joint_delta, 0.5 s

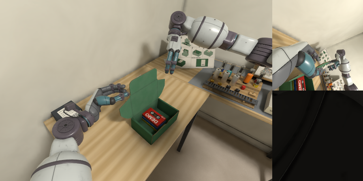R joints 77 49 -47 77 117 -102 -83, 682 -312 247, -10 20 -97, -38 90 23, 89, tips 22 3 153, 30 112 155, 5 112 155. L joints 63 37 -52 84 140 -47 13, 729 6 248, -45 -89 6, -88 46 14, 30, tips 22 -33 153, 30 -83 154, 6 -83 154. Torso joints 513. Base. Camera 398 292 615, 51 -57 -64, -74 -67 0

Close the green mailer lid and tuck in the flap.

R500500500500500500500519t500490500i500509500m500509500 L497474497515474532492492t500496500i500504500m500505500 B500500500
